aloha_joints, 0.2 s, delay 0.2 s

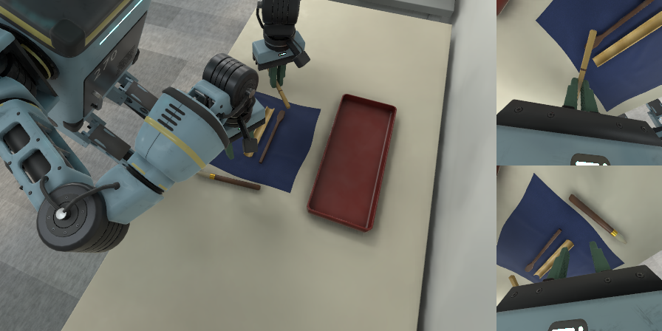R joints 115 31 -76 106 86 -101 -73, 493 -115 866, 0 1 -100, -55 -83 -1, 39. L joints 132 30 -97 103 -84 86 24, 500 108 862, 0 0 -100, -75 -66 -1, 8. Torso joints 315. Base. Camera 672 -433 1440, -22 43 -87, 92 39 -4
[2.297, 0.520, -1.692, 1.804, -1.461, 1.497, 0.424, 0.07, 2.010, 0.537, -1.324, 1.842, 1.502, -1.762, -1.274, 0.36, 0.315, 0.000, 0.000, 0.000]

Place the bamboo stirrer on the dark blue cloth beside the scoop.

[2.270, 0.304, -1.668, 1.640, -1.461, 1.496, -0.043, 0.00, 2.008, 0.674, -1.325, 1.913, 1.515, -1.751, -1.857, 0.43, 0.316, 0.000, 0.000, 0.000]
